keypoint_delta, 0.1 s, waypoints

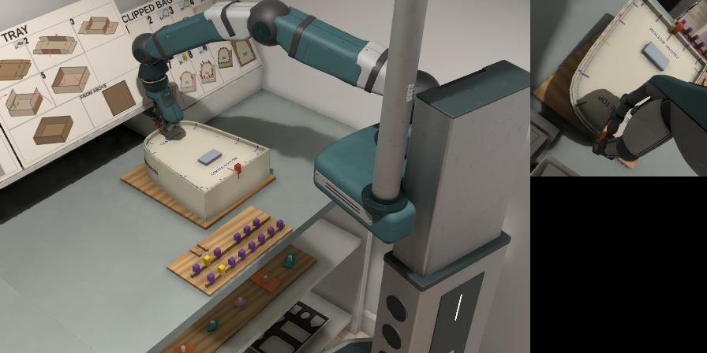R -260 1060 1610, -35 88 33, 68 48 -55, 8, tips 20 16 125, 20 39 113, 6 40 64. Base. Camera 1979, 0 60 80, 100 -1 0

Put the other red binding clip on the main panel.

R499505500501501497495497503t500502500i500499499m500500499 B499500500
